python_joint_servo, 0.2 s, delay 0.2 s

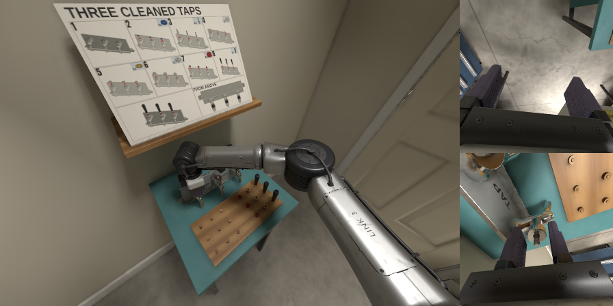R joints 93 12 -101 76 -85 81 -33, 587 -11 918, 0 0 -100, -99 -11 0, 35. L joints -6 122 27 121 127 -89 40, 356 353 1175, 0 0 -100, 0 -100 0, 94. Torso joints 349. Base. Head -19 44. Camera 238 -27 1422, 68 -23 -69, -32 -95 0
right.servo_j([1.620, 0.214, -1.756, 1.322, -1.479, 1.412, -0.581])
right.gripper.move(0.035)
left.servo_j([-0.107, 2.137, 0.477, 2.103, 2.223, -1.550, 0.697])
left.gripper.move(0.094)
torso.move(0.349)
base.move(0.000, 0.000, 0.000)
head.move(-0.329, 0.767)

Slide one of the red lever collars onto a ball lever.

right.servo_j([1.613, 0.214, -1.732, 1.319, -1.491, 1.432, -1.365])
left.servo_j([-0.108, 2.135, 0.475, 2.107, 2.219, -1.547, 0.698])
torso.move(0.351)
